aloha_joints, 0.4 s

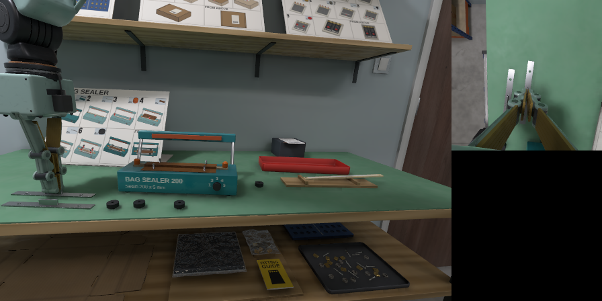R joints 26 53 74 0 53 -19, 881 -421 32, 0 0 -100, -13 -99 0, 3. Torso joints 25. Base. Camera 540 101 237, -14 -96 -23, -99 13 4
[0.459, 0.917, 1.288, -0.001, 0.933, -0.330, 0.02, 0.025, 0.000, 0.000, 0.000]

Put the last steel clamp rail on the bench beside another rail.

[0.459, 0.918, 1.289, 0.000, 0.931, -0.331, 0.11, 0.025, 0.000, 0.000, 0.000]
